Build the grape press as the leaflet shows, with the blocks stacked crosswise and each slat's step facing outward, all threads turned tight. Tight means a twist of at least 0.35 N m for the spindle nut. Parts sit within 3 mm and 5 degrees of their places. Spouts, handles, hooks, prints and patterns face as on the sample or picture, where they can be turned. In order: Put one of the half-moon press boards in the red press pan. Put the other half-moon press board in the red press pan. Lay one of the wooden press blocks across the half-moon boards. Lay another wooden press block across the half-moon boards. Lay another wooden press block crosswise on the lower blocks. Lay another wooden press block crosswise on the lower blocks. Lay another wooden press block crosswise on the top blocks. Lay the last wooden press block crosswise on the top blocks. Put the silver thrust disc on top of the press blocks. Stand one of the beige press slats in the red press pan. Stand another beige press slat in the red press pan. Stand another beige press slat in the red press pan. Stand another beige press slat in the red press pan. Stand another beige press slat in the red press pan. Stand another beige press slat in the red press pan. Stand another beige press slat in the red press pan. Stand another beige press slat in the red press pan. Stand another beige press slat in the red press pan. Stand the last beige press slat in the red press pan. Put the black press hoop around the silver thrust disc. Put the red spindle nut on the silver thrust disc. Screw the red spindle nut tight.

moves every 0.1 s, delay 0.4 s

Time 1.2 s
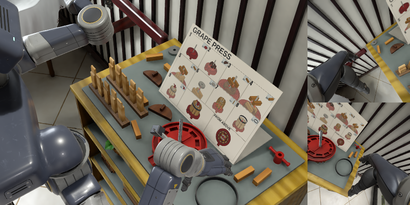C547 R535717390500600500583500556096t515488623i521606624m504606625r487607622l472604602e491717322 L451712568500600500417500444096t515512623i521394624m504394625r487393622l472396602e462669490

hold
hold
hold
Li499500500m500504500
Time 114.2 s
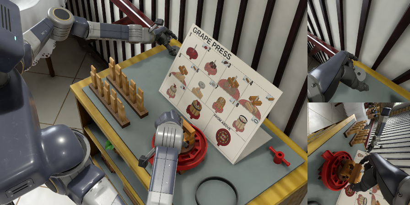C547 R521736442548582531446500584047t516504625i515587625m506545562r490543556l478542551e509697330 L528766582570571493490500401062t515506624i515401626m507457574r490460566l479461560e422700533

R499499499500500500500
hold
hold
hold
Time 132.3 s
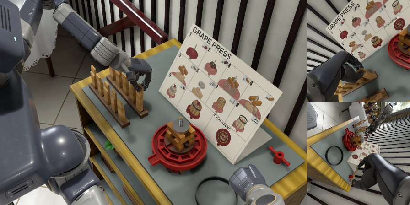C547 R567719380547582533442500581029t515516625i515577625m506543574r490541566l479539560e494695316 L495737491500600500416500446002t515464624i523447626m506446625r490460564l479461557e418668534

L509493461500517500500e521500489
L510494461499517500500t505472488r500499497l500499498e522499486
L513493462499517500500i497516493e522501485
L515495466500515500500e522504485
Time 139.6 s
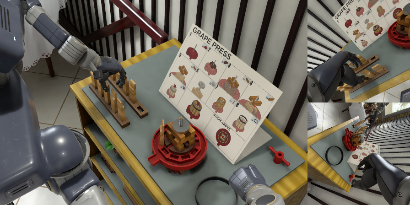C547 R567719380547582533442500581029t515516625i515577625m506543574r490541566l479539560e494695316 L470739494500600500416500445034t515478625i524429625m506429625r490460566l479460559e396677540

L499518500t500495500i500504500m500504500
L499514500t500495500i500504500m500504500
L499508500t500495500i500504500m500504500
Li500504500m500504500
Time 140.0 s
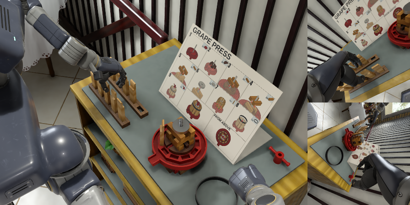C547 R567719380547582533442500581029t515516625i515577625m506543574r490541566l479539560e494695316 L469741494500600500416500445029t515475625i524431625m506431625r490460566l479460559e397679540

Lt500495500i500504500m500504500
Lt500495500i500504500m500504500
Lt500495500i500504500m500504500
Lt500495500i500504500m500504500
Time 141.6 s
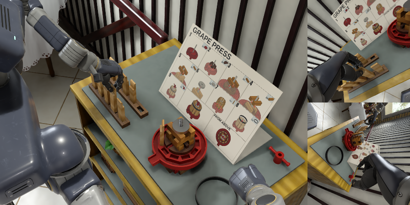C547 R567719380547582533442500581029t515516625i515577625m506543574r490541566l479539560e494695316 L468738493500600500416500445002t515460624i524443625m506443625r490460562l479460556e397675539

L531495460e566494475
L533497461l500499498e560498471
L533499463e552500468
L533499463r499499499e546501466
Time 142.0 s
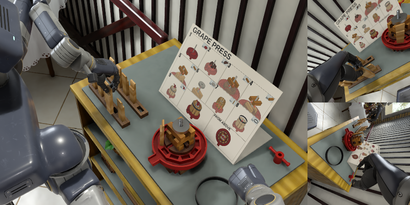C547 R567719380547582533442500581029t515516625i515577625m506543574r490541566l479539560e494695316 L470730479500600500417500445002t515460624i525443625m506443625r490460559l479459553e418670534

L534499464e541503464
L535500464e536503464
L535500465i496514494r500498499e531503464
L535500468e526504466
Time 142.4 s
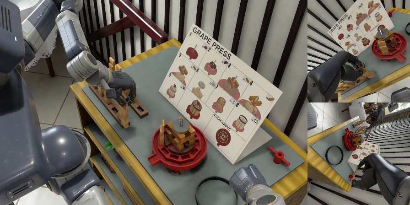C547 R567719380547582533442500581029t515516625i515577625m506543574r490541566l479539560e494695316 L485729462499600500417500444002t515460624i525443625m506443625r490459557l478458551e442669520

L533501475e520504470
L529501483
L522501493500499499500
L516502502
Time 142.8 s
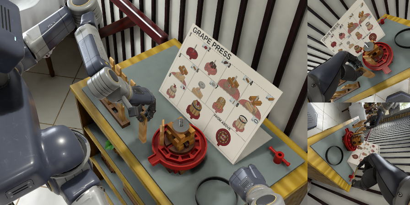C547 R567719380547582533442500581029t515516625i515577625m506543574r490541566l479539560e494695316 L500729446499600500417499445002t515460624i523443625m506443625r490457556l478458551e456670504

L508501504
hold
hold
hold
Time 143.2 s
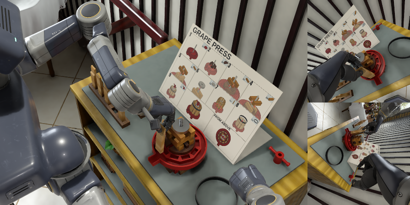C547 R567719380547582533442500581029t515516625i515577625m506543574r490541566l479539560e494695316 L512730440499600501417500444002t515460624i523443625m506443625r490457555l478458551e460672497

L498502500500501497500
L498504500501501495500
Lt503473487
L498500500500500499500
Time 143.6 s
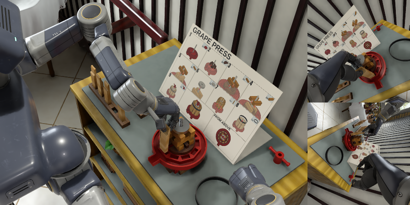C547 R567719380547582533442500581029t515516625i515577625m506543574r490541566l479539560e493695316 L514730441500600500417500444002t515460624i523443625m506443625r490457555l478458551e460672497

hold
hold
L499501501
L499502501
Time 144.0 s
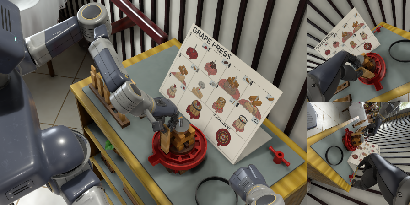C547 R567719380547582533442500581029t515516625i515577625m506543574r490541566l479539560e494695316 L514731441504600501417504445002t515460624i523443625m506443625r490457555l478458551e460673498

L499502501
L498503501
L498504500
L498503500
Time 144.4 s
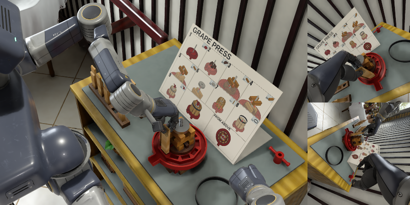C547 R567719380547582533442500581029t515516625i515577625m506543574r490541566l479539560e494695316 L514732441504600501417504445002t515460624i523443625m506443625r490457555l478458551e460673498

hold
L499500500
hold
hold
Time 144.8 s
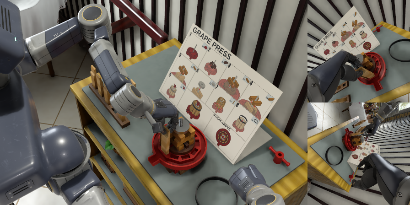C547 R567719380547582533442500581029t515516625i515577625m506543574r490541566l479539560e494695316 L514734441504600501417504445002t515460624i523443625m506443625r490457555l478458551e460674498

hold
L498503501
L498506501
L498508500e501502499
L498507500e501502499
L498504500t502473487e501500498
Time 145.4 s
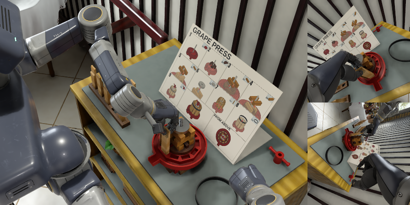C547 R567719380547582533442500581029t515516625i515577625m506543574r490541566l479539560e494695316 L514734441504600501417504445002t515460624i523443625m506443625r490457555l478458551e460674498

hold
hold
hold
L499500501t501486495i499507498m500507497
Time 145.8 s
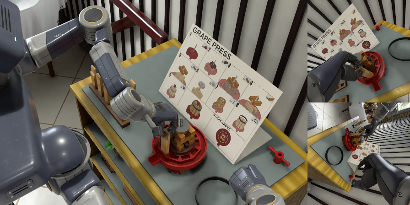C547 R567719380547582533442500581029t515516625i515577625m506543574r490541566l479539560e493695316 L514737441504600501417504445002t515460624i523443625m506443625r490457555l478458551e460675498

L499499501t501500500i500501500m500501500
Lt500501500i500499500m500499500
L498497500t500502500i500497500m500497500
L498489500t500503500i500496500m500496500
L497482501t500509500i500492500m500492500r500501502l500501501
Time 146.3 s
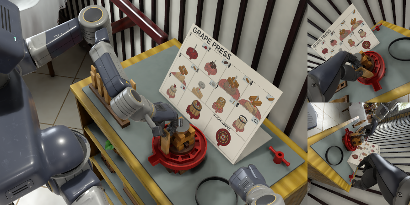C547 R567719380547582533442500581029t515516625i515577625m506543574r490541566l479539560e494695316 L514737441504600501417504445003t515461624i523442625m506443625r490457555l478458551e460675498

L490481507t500514500i500488500m500488500r500504503l500500503
L480484514t500512500i501492500m500491500r500501505l500501503
L471489525i501496500r500501504l501502506e481490527
L466494534499500501500r500500506e473490535
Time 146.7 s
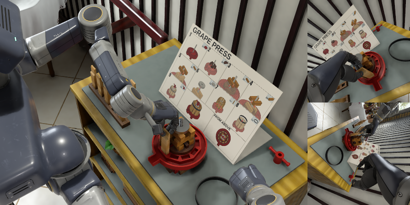C547 R567719380547582533442500581029t515516625i515577625m506543574r490541566l479539560e494695316 L514734441504600501417504445010t515464625i523439625m506439625r490457556l478458551e460674498

L464497539r500501505l500500503
L464498539500500502500r500501503l500500502
L464499539r500500502e461498535
L464500538500500502500e456497533
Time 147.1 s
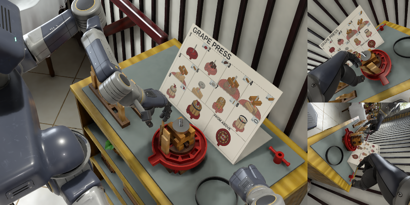C547 R567719380547582533442500581029t515516625i515577625m506543574r490541566l479539560e494695316 L503728451504600501417504445033t515477625i524429625m506429625r490459562l478461557e451669509

L464503538e452500531
L466507537e451504526
L472514531500500501500e457509521
L479520523e468511514
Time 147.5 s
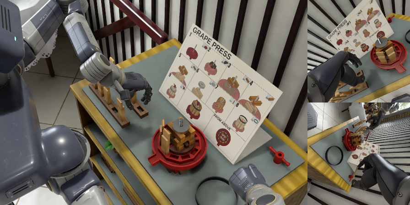C547 R567719380547582533442500581029t515516625i515577625m506543574r490541566l479539560e494695316 L488728468502600500417502445034t514478625i524429625m506429625r490460566l478461559e434668525

L488521512500500501500e484511508
L495518505e496509503
L498511501
hold
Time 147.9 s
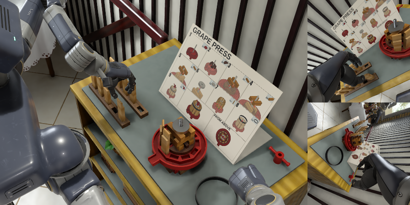C547 R567719380547582533442500581029t515516625i515577625m506543574r490541566l479539560e494695316 L477732481501600500417501445034t514478625i524429625m506429625r490460566l478461559e419670534

hold
hold
L498508501500497500500t501494500i500505500m500505500
L498517501500495500500
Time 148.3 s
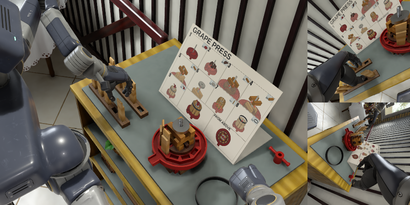C547 R567719380547582533442500581029t515516625i515577625m506543574r490541566l479539560e494695316 L475739483500600500417500445034t514478625i524429625m506429625r490460566l478461559e415674536

L499518500t500494500i500505500m500505500
L499514500500499499500t500495500i500505500m500505500
L498507500t500496500i500505500m500505500
L498502500t500496500i500506500m500505500
Lt500495500i500506500m500505500
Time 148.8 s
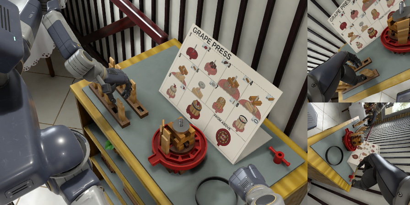C547 R567719380547582533442500581029t515516625i515577625m506543574r490541566l479539560e494695316 L475743483500600500419500441024t515473625i524433625m506433625r490460566l478461559e417678536

Lt500495500i500506500m500505500
Lt500495500i500506500m500505500
Lt500495500i500506500m500505500
Lt500499500i500502500m500501500
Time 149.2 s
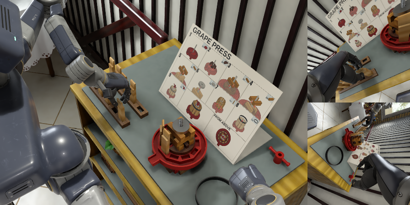C547 R567719380547582533442500581029t515516625i515577625m506543574r490541566l479539560e494695316 L475746483501600500419501441013t515467625i524440626m506439625r490460566l478461559e418679536

Lt501487495i498506497m500504497r500500499l501500499
Lt502476490i497510495m499509495r500500497l501500497
L499498500t504469485i496514493m499513492
L499491500t504472486i497515493m499513493r500500497l501500497e499492500
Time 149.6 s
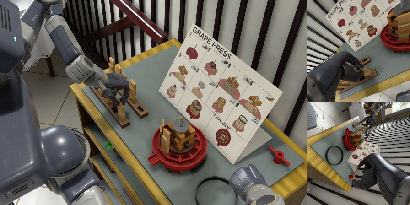C547 R567719380547582533442500581029t515516625i515577625m506543574r490541566l479539560e494695316 L475746483501600500419501441005t515464625i524445626m506444626r490460566l478461559e418679536

L499483500t504472487i497516493m499514493r500500497e497487500
L500474500500498500500l500500498e498485499
L504470499500496500500r500500497l500500498e503485497
L516472497500494500500e516486492
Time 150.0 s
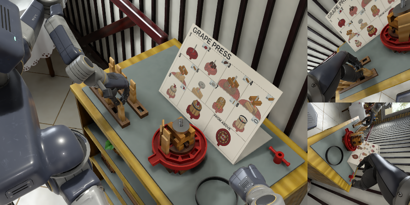C547 R567719380547582533442500581029t515516625i515577625m506543574r490541566l479539560e494695316 L475746483501600500419501441002t515462624i523445626m506444625r490460563l479461557e418679536

L529478495500491500500r500499497l500499498e529490487
L540485493500489500500e539495481
L546491491500487500500e544499476
L547496491500486500500r500499499l500499499e544501472
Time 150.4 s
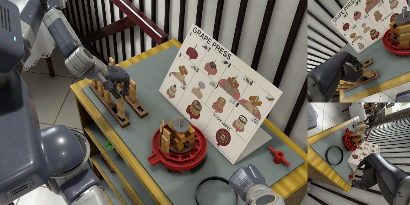C547 R567719380547582533442500581029t515516625i515577625m506543574r490541566l479539560e494695316 L477735483501600500422501438002t515462624i522445626m506445625r490460560l479460554e420671534

L547498491500486500500e541503470
L547499491500486499500e538503467
L547499491500486499500r499499499l500499499
L546499491500486499500
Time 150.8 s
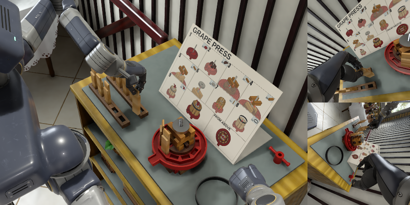C547 R567719380547582533442500581029t515516625i515577625m506543574r490541566l479539560e494695316 L496729479500600500434500425002t515462624i522445626m506445625r490459558l479459552e438670524

L544500489501487499500
L538501487501489499500
L529502485500492499500
L515502485500495499500e513503473
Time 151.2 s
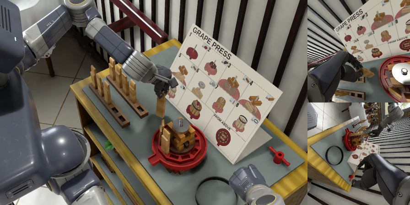C547 R567719380547582533442500581029t515516625i515577625m506543574r490541566l479539560e493695316 L514729475500600500449499414002t515462624i522445626m506445625r490458557l478458551e450671512

L503502487
L499501492
L498500498
hold
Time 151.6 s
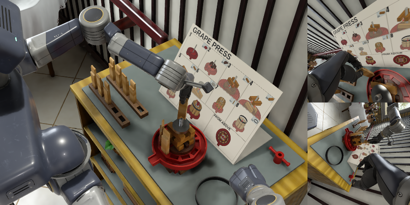C547 R567719380547582533442500581029t515516625i515577625m506543574r490541566l479539560e493695316 L532730468499600500465500406002t515462624i522445626m506445625r490458556l478458551e462675493

hold
L497501495501498498500
L495503492502497497500
L495502494502498498500
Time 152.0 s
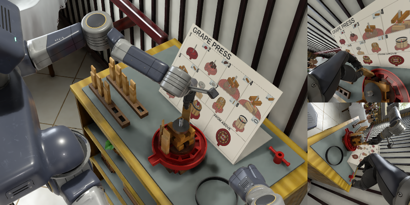C547 R567719380547582533442500581029t515516625i515577625m506543574r490541566l479539560e493695316 L532730465500600500466500406002t515462624i522445626m506445625r490458556l478458551e463675491

L498500498
hold
hold
L498501501
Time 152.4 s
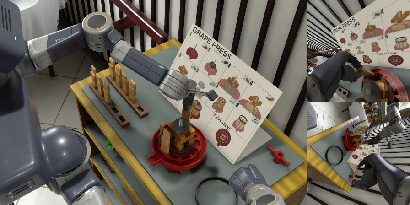C547 R567719380547582533442500581029t515516625i515577625m506543574r490541566l479539560e493695316 L531731463503600502468503405002t515462624i522445626m506445625r490458556l478458551e464676490

L497502501
L497503501
L498503501
L499503501t503472487r500499499
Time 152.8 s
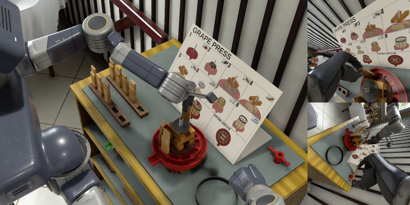C547 R567719380547582533442500581029t515516625i515577625m506543574r490541566l479539560e493695316 L532731463503600502468503405002t515462624i522445626m506445625r490458556l478458551e464676489

L499503500
hold
L498500500
hold
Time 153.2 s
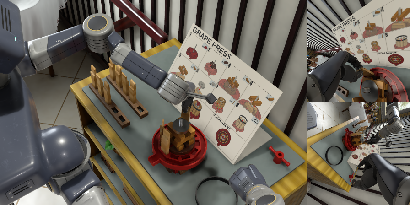C547 R567719380547582533442500581029t515516625i515577625m506543574r490541566l479539560e493695316 L531733463503600502468503405002t515462624i522445626m506445625r490458556l478458551e464677490

hold
L498503501
L498506500
L499508500
L499507500
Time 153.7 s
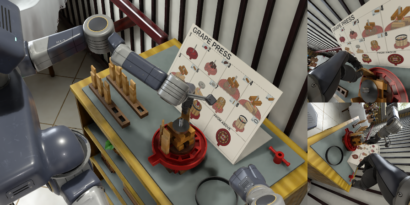C547 R567719380547582533442500581029t515516625i515577625m506543574r490541566l479539560e493695316 L531734463503600502468503405002t515462624i522445626m506445625r490457556l478458551e464677490

L498504500
L498501500
hold
hold
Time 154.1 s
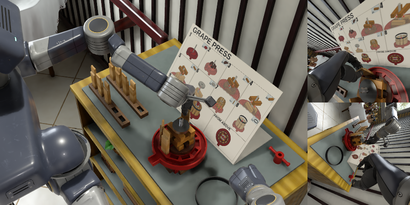C547 R567719380547582533442500581029t515516625i515577625m506543574r490541566l479539560e493695316 L531737463503600502468503405002t515462624i522445626m506445625r490457556l478458551e464679490

L498500501t502479491i499512495m499510495
L498499501t500493498i500504499m500503499
L498498500t500501500i499499500m500499500
L498496500t500502500i499498500m500498500
L498489500t500503500i499497500m500497500
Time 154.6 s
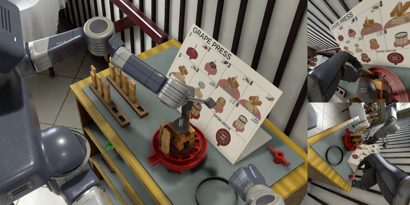C547 R567719380547582533442500581029t515516625i515577625m506543574r490541566l479539560e494695316 L531737463503600502468503405002t515462624i523445626m506445625r490457556l478458551e464679490

L497482502t500503500i500496500m500496500e499489500
L492482510500501500500t500511500i500488500m500489500r500502504l501502503e494488511
L484486519500504500500t500512500i501487500m500488500r500501503l501503504e488488524
L473493529500508501500r500502506l500501504e479490539
